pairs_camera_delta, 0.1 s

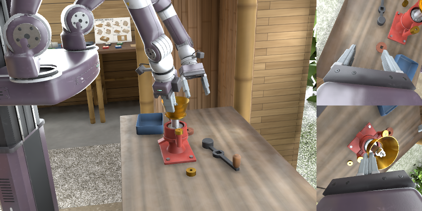R 41 5 1033, 18 76 63, 36 -64 68, 5. L 163 -51 1295, 23 95 -23, -95 16 -28, 76. Base. Camera 552, -5 -94 -35

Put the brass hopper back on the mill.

R: position x=+0 y=+23 z=+9 rotation rx=+0.1 ry=+0.1 rz=-0.3 grip=-1 | L: position x=+0 y=+0 z=+0 rotation rx=-0.1 ry=+0.0 rz=+0.0 | base forward=+0 left=+0 turn_left=+0.0
